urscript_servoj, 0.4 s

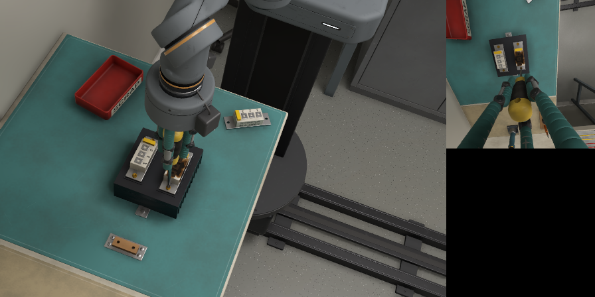R joints 14 -7 25 100 -18 65 -59, 572 -77 1035, -1 -1 -100, -58 81 0, 28. Torso joints 813. Base. Camera 1113 77 1915, -55 -7 -83, -33 93 14
servoj([0.2364, -0.1278, 0.4363, 1.7481, -0.3155, 1.1314, -1.0301])
rq_move(199)
set_torso([0.813])
set_base([0.000, 0.000, 0.0000])

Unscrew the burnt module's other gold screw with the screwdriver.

servoj([0.3424, -0.2868, 0.4533, 1.7269, -0.3183, 1.1390, -1.8695])
rq_move(216)
set_base([0.000, 0.000, -0.0001])
